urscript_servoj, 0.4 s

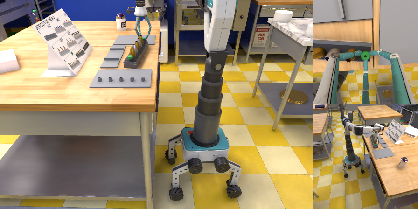R joints -22 106 16 112 -80 77 -26, 401 -392 969, 0 0 -100, -61 -79 0, 27, tips 0 -21 200, 17 11 200, -16 9 200. Torso joints 361. Base. Camera 353 1110 1438, -2 -83 -56, -100 4 -2
servoj([-0.3820, 1.8430, 0.2755, 1.9558, -1.3969, 1.3424, -0.4512])
rq_move(216)
set_thumb([0.000, -0.021, 0.200])
set_index([0.017, 0.011, 0.200])
set_middle([-0.016, 0.009, 0.200])
set_torso([0.361])
set_base([0.000, 0.000, 0.0000])

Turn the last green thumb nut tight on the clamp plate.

servoj([-0.3691, 1.8500, 0.2580, 1.9552, -1.3874, 1.3348, 0.1175])
rq_move(244)
set_thumb([0.000, -0.002, 0.194])
set_index([-0.005, -0.003, 0.191])
set_middle([0.006, -0.004, 0.191])
